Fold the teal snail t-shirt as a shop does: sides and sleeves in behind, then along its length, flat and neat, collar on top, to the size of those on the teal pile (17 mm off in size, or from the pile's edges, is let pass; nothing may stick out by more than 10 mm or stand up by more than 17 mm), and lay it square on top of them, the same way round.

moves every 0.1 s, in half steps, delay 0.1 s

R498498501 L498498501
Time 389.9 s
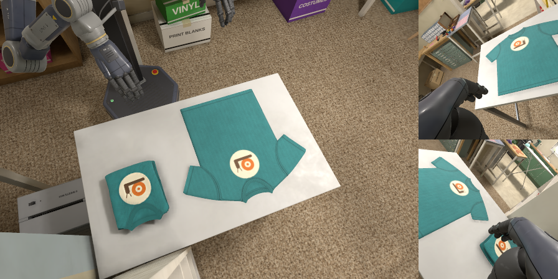C568 R440663361500600500568500426096t515488623i521606624m504606625r487607622l472604602e359659378 L505660433500600500432500574096t515512623i521394624m504394625r487393622l472396602e504651516

B502501501
B508503504
B516506508
R504502499 B524509513
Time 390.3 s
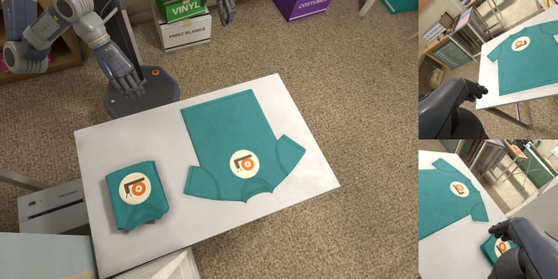C568 R442663360500600500568500427096t515488623i521606624m504606625r487607622l472604602e361659377 L507660433500600500432500573096t515512623i521394624m504394625r487393622l472396602e505651516

B531511516
B537513519
B543516522
B547518525
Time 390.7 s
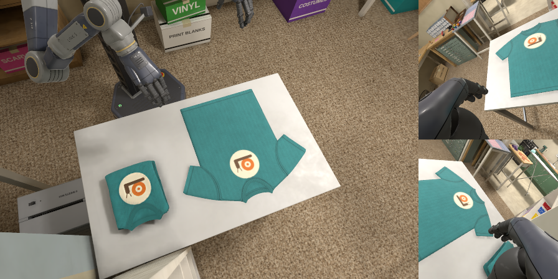C568 R463663356500600500572500431096t515488623i521606624m504606625r487607622l472604602e379659369 L524660432500600500428500569096t515512623i521394624m504394625r487393622l472396602e516651515

B550519527
B553520528
B554521529
L499500503 B554521529
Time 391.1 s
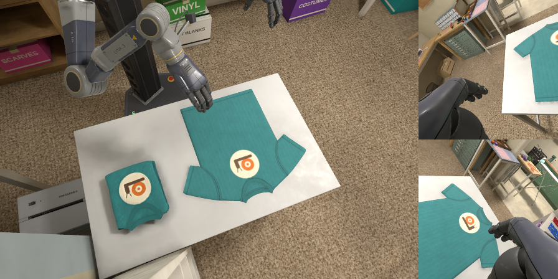C568 R496663352500600500578500437096t515488623i521606624m504606625r487607622l472604602e410659358 L550660432500600500422500563096t515512623i521394624m504394625r487393622l472396602e535651515

B553520528
B551519527
B548518525
B544517523
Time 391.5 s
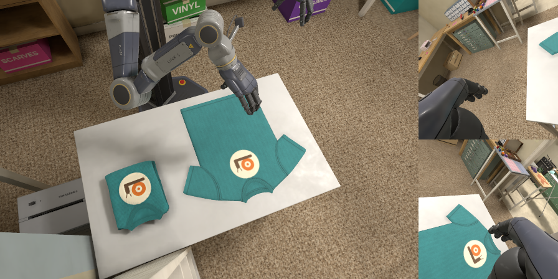C568 R530663350500600500583500444096t515488623i521606624m504606625r487607622l472604602e444659349 L577660436500600500417500556096t515512623i521394624m504394625r487393622l472396602e554651516

B539515521
B533512518
B526509513
B518507509
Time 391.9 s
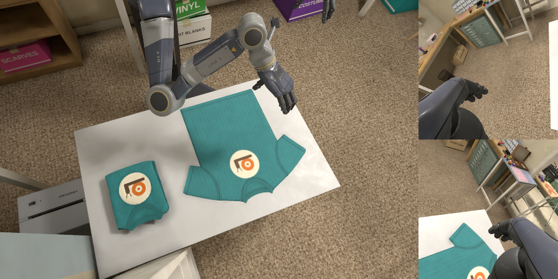C568 R554663351500600500586500449096t515488623i521606624m504606625r487607622l472604602e470659344 L596660439500600500414500551096t515512623i521394624m504394625r487393622l472396602e569651519

B510504506
hold
hold
hold
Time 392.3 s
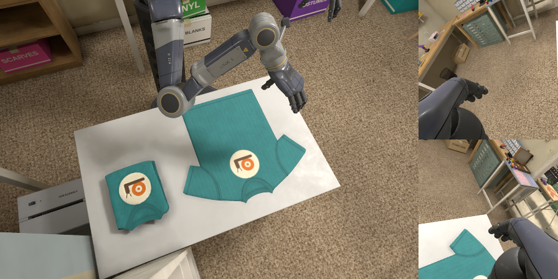C568 R559663352500600500587500450096t515488623i521606624m504606625r487607622l472604602e477659343 L600660441500600500413500550096t515512623i521394624m504394625r487393622l472396602e573651520

hold
hold
hold
hold
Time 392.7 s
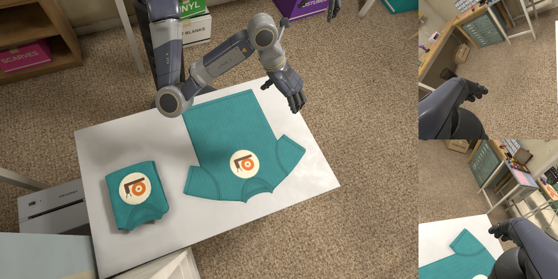C568 R559663352500600500587500450096t515488623i521606624m504606625r487607622l472604602e477659343 L599660440500600500413500550096t515512623i521394624m504394625r487393622l472396602e573651519

hold
hold
R498504501 L498504501
R498516501e502516499 L498516501e502516499
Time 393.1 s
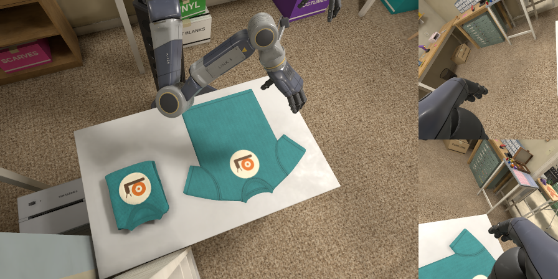C568 R559663352500600500587500450096t515488623i521606624m504606625r487607622l472604602e477659343 L599660440500600500413500550096t515512623i521394624m504394625r487393622l472396602e573651519

R498532501e502532499 L498532501e503532498
R498544501e500542500 L499542498e499542498
R500548500e496546505 L499548498e496546501
R497546499e498544504 L497546502e496544501
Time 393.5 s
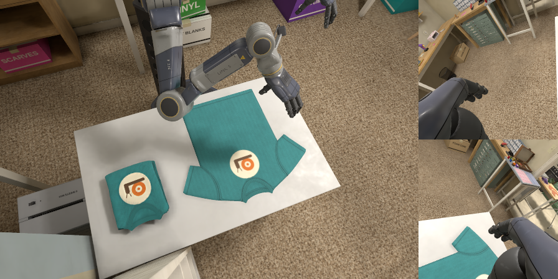C568 R559671352500600500587500450096t515488623i521606624m504606625r487607622l472604602e477665344 L599668440500600500413500550096t515512623i521394624m504394625r487393622l472396602e572658519

R496538501e500540500 L497538502e500540500
R498538501e502540499 L498538501e502540499
R498540501e502540499 L498540501e502540499
R498540501e502540499 L498542501e502542499
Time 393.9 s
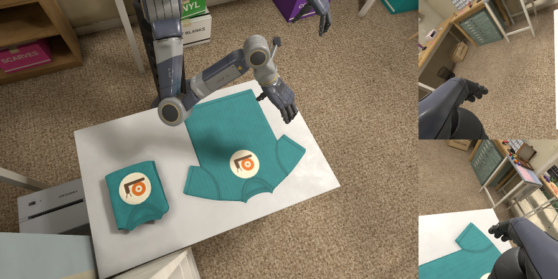C568 R559681352500600500587500450096t515488623i521606624m504606625r487607622l472604602e476675344 L599678440500600500413500550096t515512623i521394624m504394625r487393622l472396602e572667520

R498538501e502540499 L498540501e502542499
R498536501e503538498 L498536501e503538498
R498526501e507532493 L498526501e509532496
R498512501e508516494
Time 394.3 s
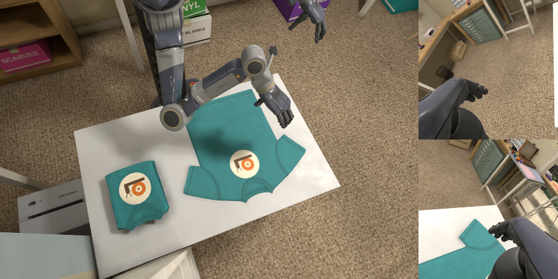C568 R559690352500600500587500450096t515488623i521606624m504606625r487607622l472604602e477684344 L599687440500600500413500550096t515512623i521394624m504394625r487393622l472396602e572677520

L497500499
hold
hold
hold
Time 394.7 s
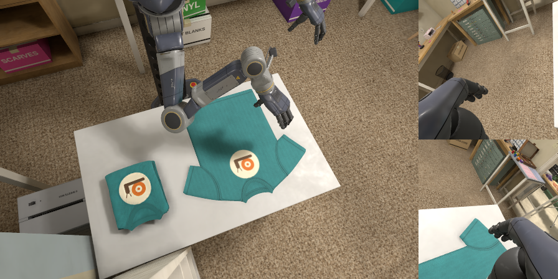C568 R559690352500600500587500450096t515488623i521606624m504606625r487607622l472604602e477686343 L599687440500600500413500550096t515512623i521394624m504394625r487393622l472396602e573679519

Rt500501500i500499500m500499500r500499500l500499500 Lr500501500l500501500
R499500498i500499500m500499500r500498500l500499501 L497502499500502500500r500502500l500501501
R499502496500498500500t500506502i500497501m500498500 L493502497500506500500t500494502i500503501m500502500r500502500
R499502496500496500500t500502501i500498501m500497500r500498500l500498501 L489502495500508500500t500497501m500503500r500502500l500501501
R498504494500496500500l500499501 L488504493500510500500t500491502i500505501
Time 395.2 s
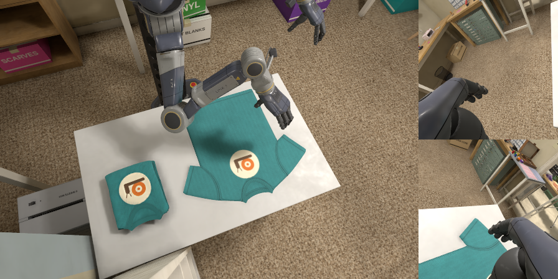C568 R559691351500600500587500451096t515490623i521604625m504605625r488605622l472604603e477687343 L599688440500600500414500551096t515511623i521395624m504394625r488395622l472396603e573679519

R500504493500496500500t500501500i500498500m500497500r500498500l500499501 L487504492500512500500t500499500i500502500m500503500r500502500
R501504490499494498500t500501500i500499500l500499501 L484506491500514500500l500501501
R501506487499494498500t500501500i500499500m500498500r500498500l500499500 L482506491500516500500t500502499i500501500m500503500r500503500l500502501
R501508487500494500500l500499501 L480506487499518498500i500501500r500502500
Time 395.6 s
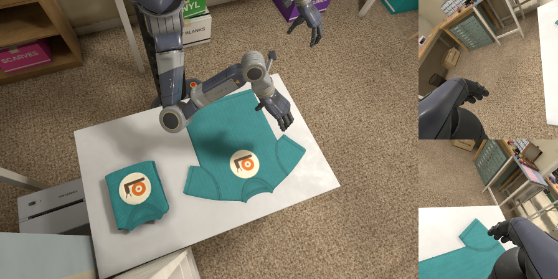C568 R560692349500600500589500454094t515493624i521601625m504602625r488603622l472602604e476687343 L596689438500600500419499559093t515506625i521399625m504398625r488397622l472398604e572680519

R503508486498492501500t500501500i500499500r500498500l500499501 L478508486500520500500t500499500m500501500r500502500l500501501
R503506483499490498500t500506501i500497501m500499500r500498500 L477510484500522500500i500501500m500501500
R503508483500490500500t500502500i500497500m500497500r500497500l500501500 L477510484500524500500t500498500r500502500
R502508482500492500500t500506501i500497500m500498500r500498500l500499501 L475510483500526500500t500494501i500503501m500502500l500501501
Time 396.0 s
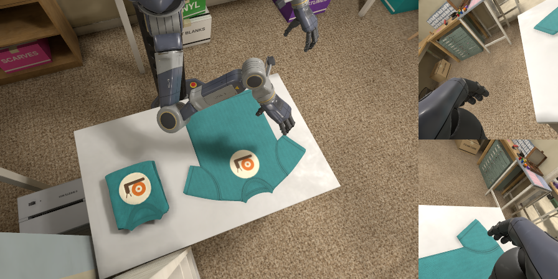C568 R561694346500600499592500460091t515494624i521600626m504601625r488601622l472600605e474687343 L592691435500600500429500571091t515506624i521400625m504400625r488399622l472400605e571681519

R502508482497492499500t500500499m500497500r500498500l500498501 L473512482498526501500t500498500i500502500m500503500r500503500l500501501e497500502
R502510482497490499500t500504500 L472512480498528501500t500495501i500503500m500502500r500502500
R504512481500488500500t500509501i500496501m500497500r500498500 L471512481500528500500t499500500m500503500r500502500l500502501
R505512478500488500500t500502500i500499500m500499500 L470512479500530500500t500495500
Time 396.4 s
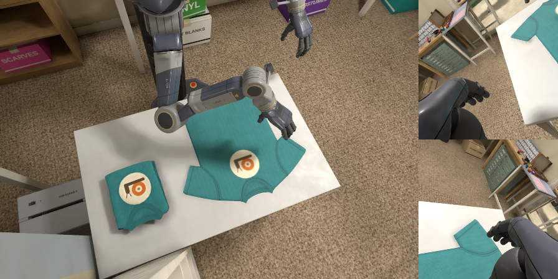C568 R562696342500600498594500467084t515498624i521597626m504598625r488598622l472598606e472687343 L587694430500600500445500584085t515502625i521403626m504402625r488402621l472403606e570682520

R503510476499488498500t500498500i500498500m500498500r500498500l500499501 L470512479500530500500t500500499i500501500m500503500r500502500
R503510476499488498500t500500499i500501500m500499500r500498500 L468514478500532500500t500495500i500503500
R505512478498488501500t500499499i500499499m500497500r500497500l500498501 L468514478498532501500t500501500i500502500m500502500r500503500l500501501
R506512477498488501500t500503500i500499500m500499500r500498500 L468512478497532499500r500502500
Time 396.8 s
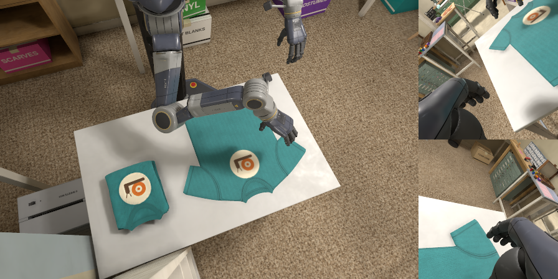C568 R563699336500600498597499476080t515501625i521595626m504596625r488596622l472596606e470687343 L580697425500600501467499594079t515499624i521405625m504405625r488404621l472403606e570682518

R506512477499486498500t500509501i500495500m500496500r500498500l500498501 L466514477499534498500t500501500r500502500l500502501
R503512476499486498500t500501500i500499500m500499500 L466514477500534500500t500495500i500502500m500501500
R502512474497488499500i500498500m500498500r500498500l500498501 L467514476500534500500t500498500m500503500r500502500l500502501e515492483
R505512475497488499500m500499500 L466514477500534500500t500494500i500504500e517492482
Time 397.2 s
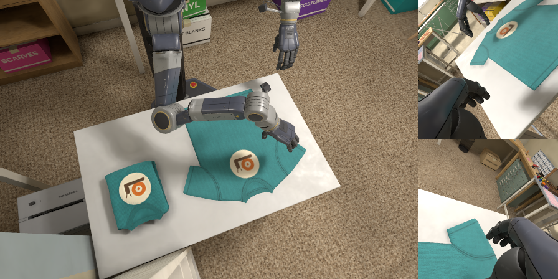C568 R565702331500600497599499486070t515507625i521592626m504592625r488594622l472594607e470686342 L573700419500600500492500600077t515499625i521407625m504406625r488406621l472405607e572683515

R505512475500486500500t500499500i500498500m500498500r500497500l500498501 L466514477500534500500t500500499i500502500m500503500r500503500l500502501
R505514475500486500500t500505500i500499500m500499500 L466516477498534501500t500495500i500502500m500501500
R505512475497488499500t500502500i500498500m500497500r500498500l500498501 L467514476498534501500t500501500i500501500m500502500r500502500l500502501
R506512477497488499500t500504500m500498500 L466514477500534500500
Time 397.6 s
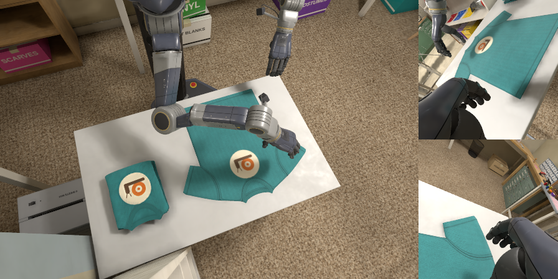C568 R566705325500600497600499497072t515504625i521591626m504591625r488591621l472592608e471684341 L566704414500600500519500598070t515495624i521410625m504409625r488409621l472408608e575682510

R505512478500486500500t500510500i500495500m500496500r500498500 L466514477500534500500t500501500m499500500r500502500l501502501
R505512478500486500500t500501500i500501500m500499500e507486488 L467514476500534500500t500495500i500502500m500501500
R505512478497488499500t500506500i500497500m500497500r500497500l501498500e507486488 L468514478500532500500t500498500i500503500m500503500r500503500l500502500
R505510478497488499500t500495500i500499500m500499500 L470512479498532501500t500493500i500504500l500501500
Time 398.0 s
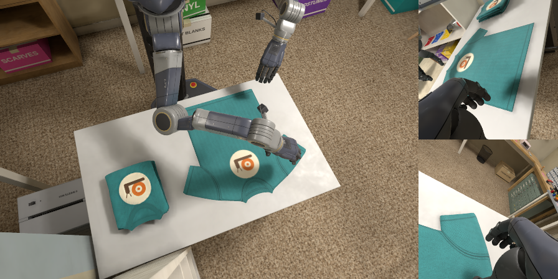C568 R568708319501600496600500507061t515512625i521588626m504588625r488589621l472591609e472682339 L559707408500600500545500589068t515494625i521411625m504410625r488411621l473410609e578681502

R505510478499488498500t500498500m500498500r500498500l500498500 L470512479498532501500t499500500m500503500r500502500l500501500
R505510478499488498500i500498500 L470512479500530500500t500497500m500501500
R504510481498490501500t500501500i500497500m500498500r500498500l500498500 L471512481500528500500t500501500r500502500l500502500e511490462
R505510482498490501500t500505500i500499500m500499500 L472512483500528500500t500496500i500502500m500501500
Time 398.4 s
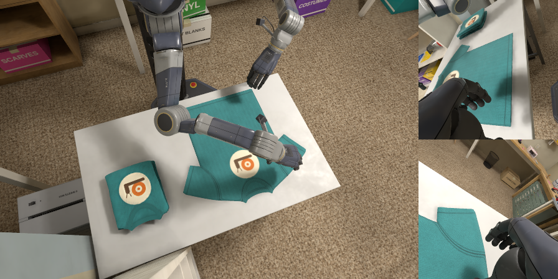C568 R569711313502600495599499516063t515509625i521586626m504586625r488587621l472588609e474680337 L552710403500600500565500576061t515490625i521415625m504414625r488413621l473411609e580680494

R503508483500490500500t500502500i500498500m500497500r500497500l500498500 L475512483500526500500t500499500m500503500r500503500l500502500
R503508483499490498500t500504500i500498500m500498500 L475510483498524501500t500495500i500503500m500502500
R503508483497490499500t500510499i500494500m500496500r500498500l500498500 L476510485497524499500t500500499m500503500r500502500l500502500
R503506486498492501500t500501500i501500500m500499500 L477508487499522498500t500497500i500502500m500501500
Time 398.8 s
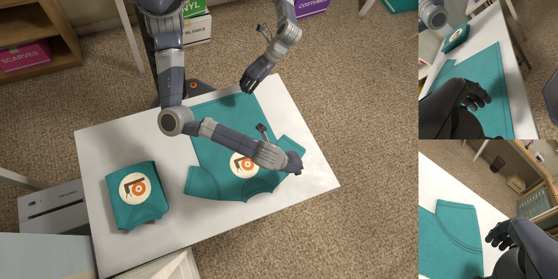C568 R570713309502600495597499524057t515512625i521584626m504584625r488584621l472586609e477678336 L546713398500600500579500561057t515488625i521417625m504416625r488416621l473414609e582678485

R502506489500492500500t500506500i500497500m500497500r499498500l500498500 L481508489500520500500t500493500i500505500m500503500r500502500l500502500
R502506489500492500500t500495500i500500499m500499500 L483508489500518500500t500499500i500501500m500501500
R502506489498494501500t500498500r500497500l500498500 L483506489500518500500i500501500m500503500r499503500l500502500
R502504492497494499500i500499500m500499500 L484504491500516500500
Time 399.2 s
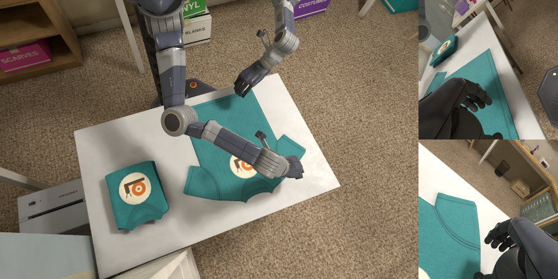C568 R571715305502600494595500530049t515517625i521580625m504581625r487582621l473583609e480676335 L542715395500600500588500547048t515483624i521421625m504418625r488418621l473416609e581677478

R500502493499496498500m499500500r500498500l500498500 L487504494500512500500t500501500i500501500m500503500r500502500l500502500
R501500494500496500500t500505500i500497501m500499500 L489504495498510501500t500496500i500502500m500500499
R501500497t500502500i500497500m500497500r500498500l500498500 L492504496498508501500t500498500i500503500m500503500r500502500l500502500
R500502500500498500500t500507500i500497500 L494502499500506500500t500494500i500504500m500502500r500502500
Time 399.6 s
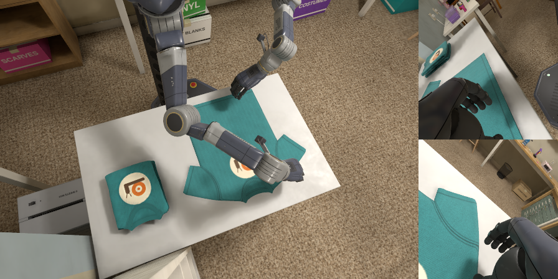C568 R572716303502600494594500534050t515515624i521579626m504581625r487580622l472581609e482674335 L539716392500600500593500538049t515485624i521421625m504421625r488420621l473418609e581677473

R500500500t500499500i500499500 L497500502t500501500i500501500
Lt500501500
hold
hold
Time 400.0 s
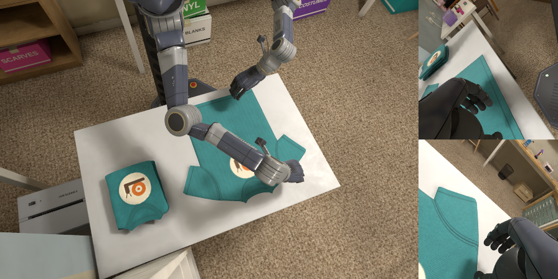C568 R572717302502600494594500535045t515518625i521577626m504578625r488578622l472580609e483674334 L538717392500600500594500535045t515483624i521423625m504422625r488422621l473420609e581676472

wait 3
R499496506 L498498504
hold
R498498504
hold
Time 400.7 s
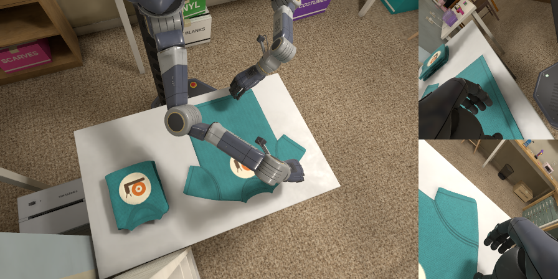C568 R572716303502600494594500535046t515516624i521577626m504578625r488578622l472580609e483674335 L538716392500600500594500535046t515483624i521423625m504422625r488422621l473420609e581677472

hold
R499500503 L499502503
R497504502 L497506502
R495510503 L497510502e500498500
R493514504 L497514502500502500500
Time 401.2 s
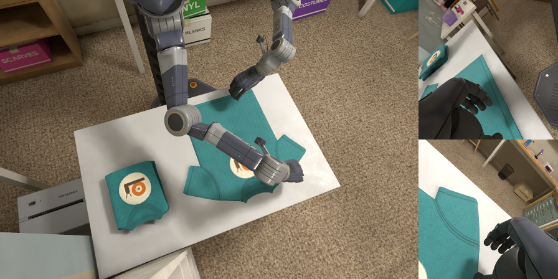C568 R571717303502600494594500535046t515516624i521577626m504578625r488578622l472580609e483674335 L538718392500600500593500535046t515483624i521423625m504422625r488422621l473420609e580677472

R492518503 L497518502
R492518503 L494520502
R492518503 L493520500
R492520503 L494520502499502498500
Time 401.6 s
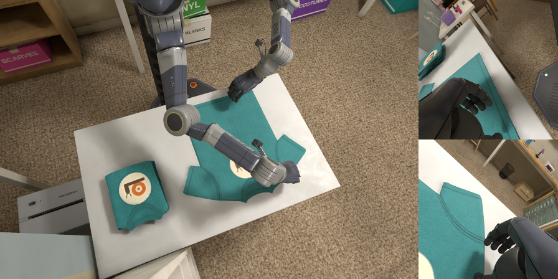C568 R570722303502600494594500535046t515516624i521577626m504578625r488578622l472580609e482676336 L537722392500600500594500535046t515483624i521423625m504422625r488422621l473420609e580678472

R494518502497500499500 L495518503
R495514503 L494516502
R495510503 L496512501
R497506502500502500500 L497506502
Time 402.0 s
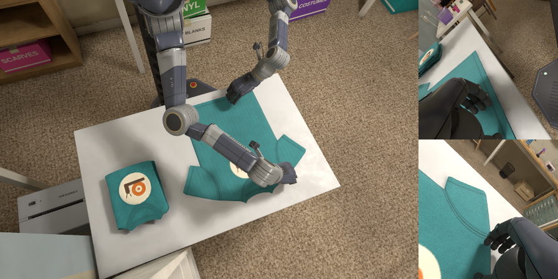C568 R569726303503600493594500535046t515516624i521577626m504578625r488578622l472580609e481678337 L536726392500600500594500534046t515483624i521423625m504422625r488422621l473420609e578680472

L499502503
R499498503500500500500
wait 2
R499500503 L499500503
R498502501 L499504503
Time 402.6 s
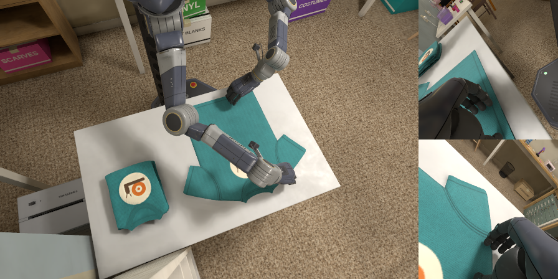C568 R569727303503600493594500535046t515516624i521577626m504578625r488578622l472580609e481679337 L536727392500600500594500534046t515483624i521423625m504422625r488422621l473420609e578680472

R499504503 L499506503
R499504503 L499504503
R499504503 L499504503
L499506503
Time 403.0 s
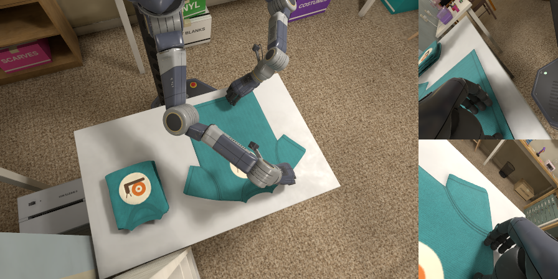C568 R569728303503600493594500534046t515516624i521577626m504578625r488578622l472580609e481679338 L536728392500600500594500534046t515483624i521423625m504423625r488422621l473420609e578680472

R498502504 L499506503
R498504501 L499506503
R498504501 Li501499500
hold
